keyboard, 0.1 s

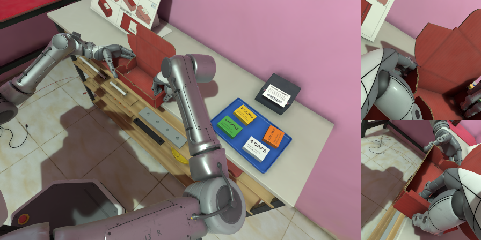R -10 583 463, 1 100 0, -77 1 64, 8, tips 18 46 133, 26 71 134, 7 71 134, -11 47 61. L -161 572 601, 71 27 -65, -66 -5 -75, 104, tips 8 12 132, 25 -116 133, 7 -113 135, -11 -114 131. Base. Camera 1372, 7 84 53, 100 -9 0

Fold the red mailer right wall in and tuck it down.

R> d1 r1 x8 L> x8 thumb 0 1 -1 index 0 -1 0
